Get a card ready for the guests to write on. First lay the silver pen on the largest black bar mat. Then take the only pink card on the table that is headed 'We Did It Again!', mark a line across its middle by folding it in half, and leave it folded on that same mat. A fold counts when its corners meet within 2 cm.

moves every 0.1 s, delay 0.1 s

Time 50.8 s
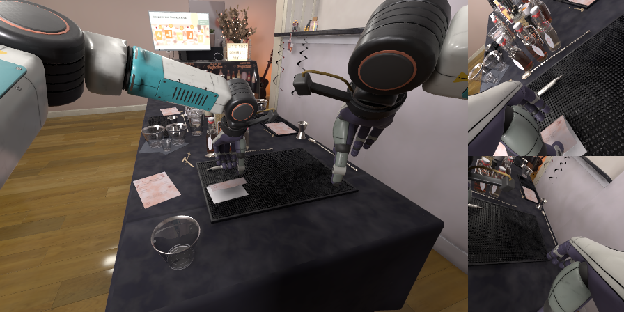C529 R549549336500600500544500590093t515490622i521603619m504605623r487605619l472601598e602510260 L503580383510598484533481408044t515483622i521422623m504428623r487428619l473422607e439504326

L501500500501500501500t500493500i500505500l500505500
Lt500492500i500505500
Lt500496500
Lt500499500i500501500
Lt500495498i500504499m500502499
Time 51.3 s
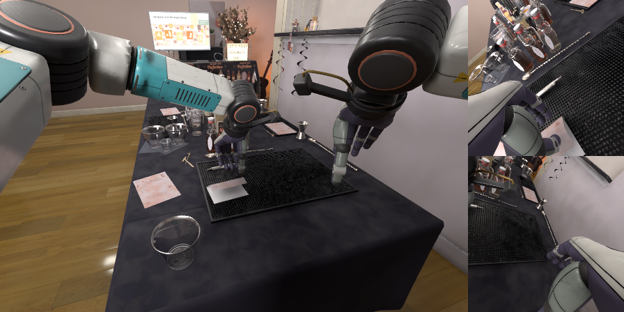C529 R549549336500600500544500590093t515490622i521603619m504605623r487605619l472601598e602510260 L504581383509598485534483408026t515474622i521433623m504433623r487433619l473431608e440504326

Lt500498500i500501500m499500500
Li500499500
L499501500i500498501m500499501
L499507500500498500500i500499500
L499515501500497500500
L500522501500498500500
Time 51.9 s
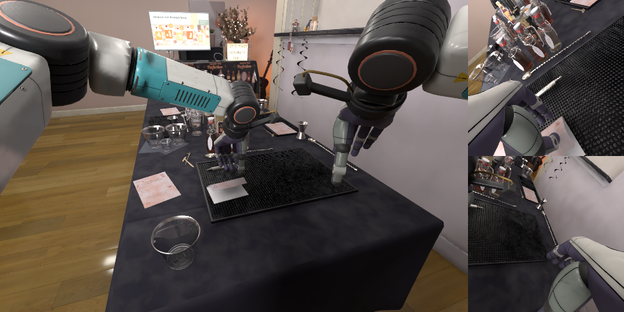C529 R549549336500600500544500590093t515490622i521603619m504605623r487605619l472601598e602510260 L503582383509598485535483408024t515472622i521433623m504433623r487433619l473431608e440504326

L500524500
L500520499
L500515499
L500511499
L500510500m500499500
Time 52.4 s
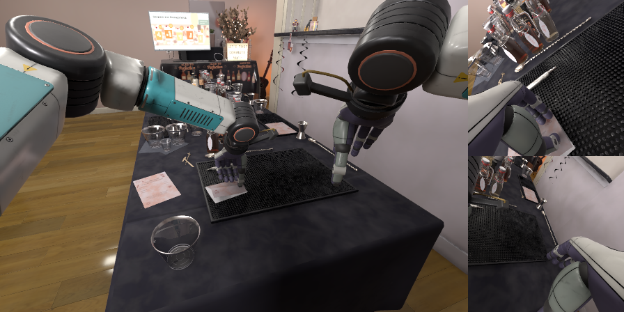C529 R549549336500600500544500590093t515490622i521603619m504605623r487605619l472601598e602510260 L503593383509598485537483409024t515472622i521433623m504434623r487433619l473431608e442509328

hold
L500507498
R500500501 L500499498m500496501
L499490498t499498499i500498501m500495502
L493478496
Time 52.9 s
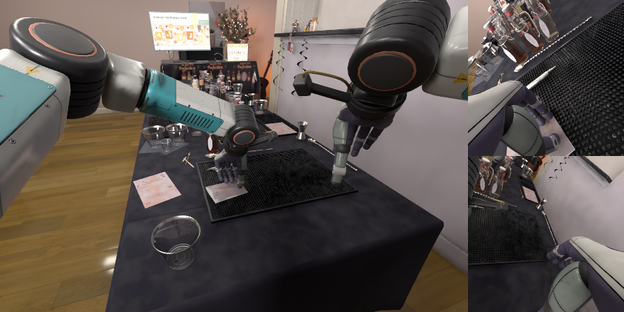C529 R550549336500600500545500590093t515490622i521603619m504605623r487605619l472601598e602510260 L503593383509599486537483409023t515472622i521434623m504435622r487433619l473431608e442509328

L484472492
L473482488i500501500m500501500e468493490
L468497487t500501500
L477511491
L491519496
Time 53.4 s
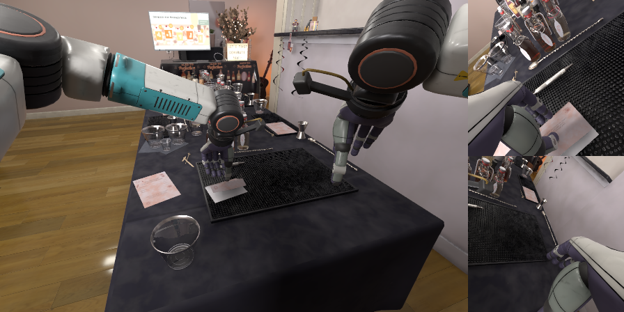C529 R549549336500600500544500590093t515490622i521603619m504605623r487605619l472601598e602510260 L493585379510598485537483409023t514471621i521433623m504432623r487433619l473431608e430505323

L498520499
L500516500
L500511500
L500510500
L500509499
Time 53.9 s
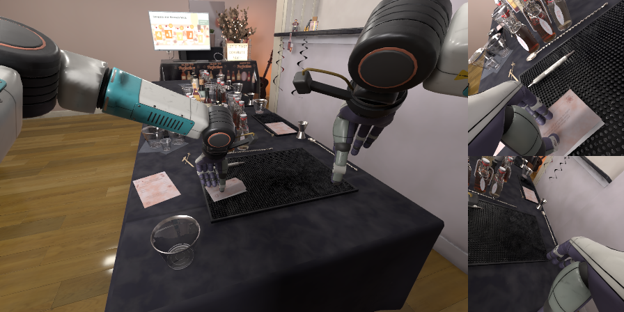C529 R549549336500600500544500590093t515490622i521603619m504605623r487605619l472601598e602510260 L490593378509599486537483409024t514473622i521435623m504435622r487433619l473431608e429508325

L500507498t501498500
L500502498i500497500
L500495498m500496502
L500485499t501498500i500497499
L500478499
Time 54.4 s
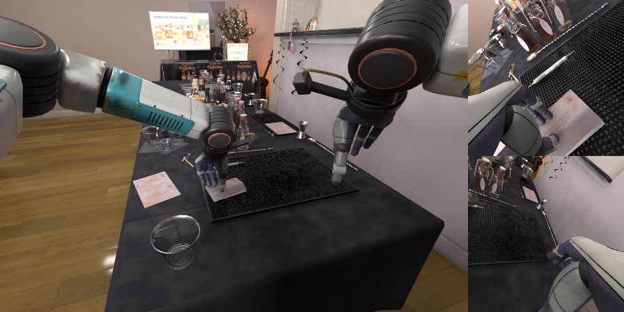C529 R549549336500600500544500590093t515490622i521603619m504605623r487605619l472601598e602510260 L490592378509599486537483409023t515472622i521434623m504434623r487433619l473431608e429507324

L500480499i501500500m500499500
L499486500t500501500i500501500m500501499
L500493500
L500497500i500501500
hold
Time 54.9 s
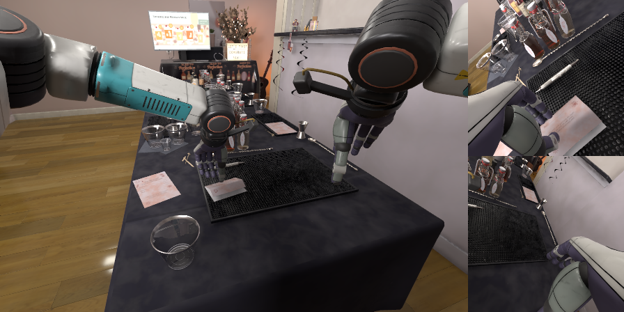C529 R549549336500600500545500590093t515490622i521603619m504605623r487605619l472601598e602510260 L490584378509598485537483409024t515471622i521433622m504433623r487433619l473431608e427504322

hold
L501493502t500503500i500497500m500497500r500497500l500497500
L503486506t500506500i500493500m500494500r500494500l500495500
L505476511t500509500i500490500m500491500r500491500l500492500
L506469514t500511500i500489500m500490500r500489500l500492499
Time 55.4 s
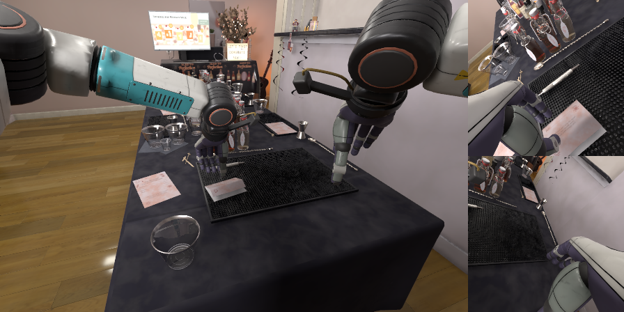C529 R549549336500600500544500590093t515490622i521603619m504605623r487605619l472601598e602510260 L491580380509598485537483409032t515475622i521429623m504429623r487429619l473427608e428503322

L506467514t500512500i500489500m500489500r500489500l500490498e507494500
L505470513t500510500i500491500m500491500r500490500l500490498
L503478510m500494500r500494500
L503486506
L502493502
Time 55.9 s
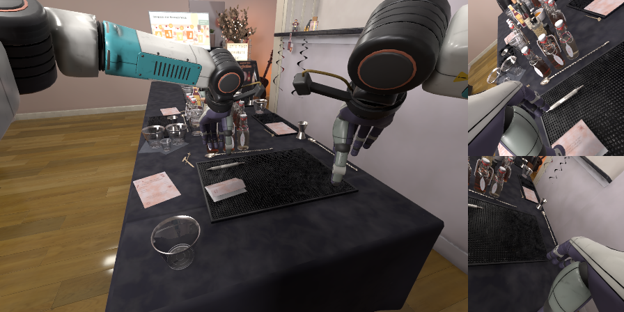C529 R549549336500600500544500590093t515490622i521603619m504605623r487605619l472601598e602510260 L494566387510598485537483409059t515489622i521415623m504416623r487415620l472414605e432499322

hold
hold
hold
hold
hold
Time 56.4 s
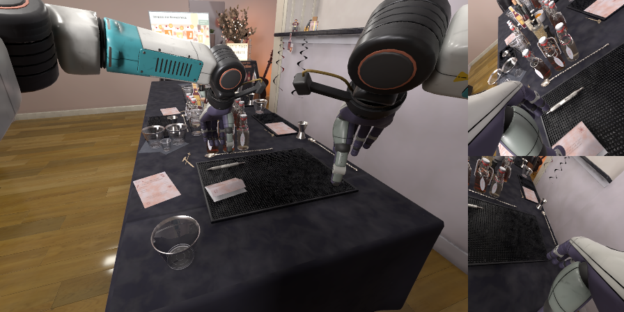C529 R549549336500600500544500590093t515490622i521603619m504605623r487605619l472601598e602510260 L494564387509598485537483409060t515490622i521415623m504415623r487415620l472413605e433499322

hold
hold
hold
hold
hold
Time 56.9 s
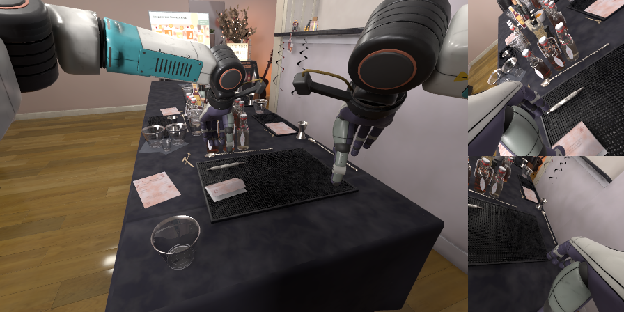C529 R549549336500600500544500590093t515490622i521603619m504605623r487605619l472601598e602510260 L494565387509598485537483409060t515490622i521415623m504415623r487415620l472413605e433499322

done
